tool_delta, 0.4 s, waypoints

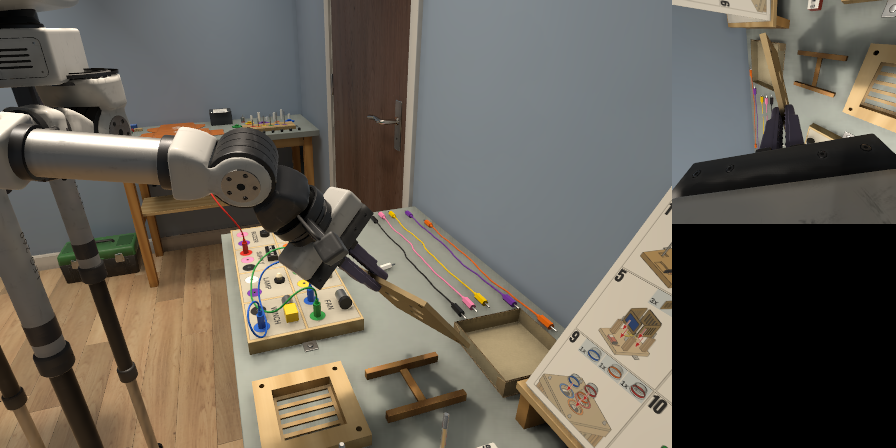R 41 297 465, 62 75 22, -59 63 -50, 6. Base. Camera 1285, -1 43 90, 100 3 0

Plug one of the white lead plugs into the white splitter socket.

R496541551527518530501
